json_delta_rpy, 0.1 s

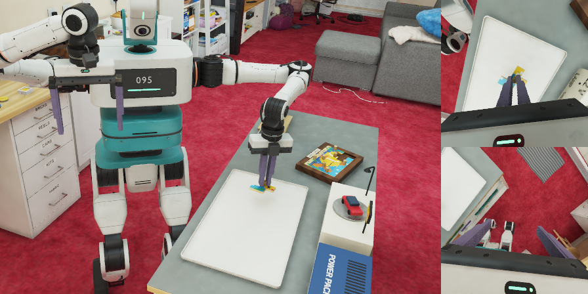R 410 -162 346, 0 0 -100, 0 -100 0, 128. L 354 357 78, 1 0 -100, 9 100 0, 11. Base. Camera 1351 -136 825, -82 28 -50, 28 96 7

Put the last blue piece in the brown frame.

{"left": {"position": {"x": -7.4, "y": 19.6, "z": 1.6}, "rotation": {"roll": -0.1, "pitch": 0.3, "yaw": 8.0}, "grip": 0.00}}
